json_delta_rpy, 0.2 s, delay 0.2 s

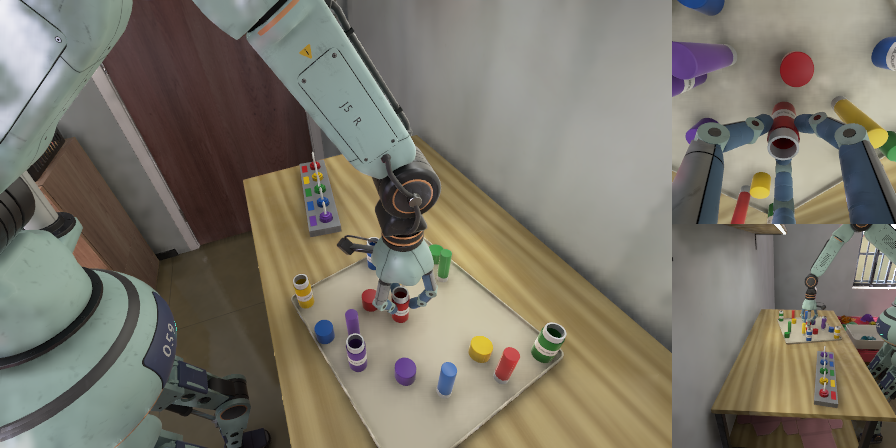R 491 -77 57, 0 0 -100, 91 42 0, 25, tips 0 -21 146, 18 10 146, -18 10 147. Base. Camera 328 -394 551, 16 74 -66, 95 -30 -11

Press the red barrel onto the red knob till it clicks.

{"arm": {"position": {"x": 0.2, "y": 7.0, "z": 32.2}, "grip": 0.07}}
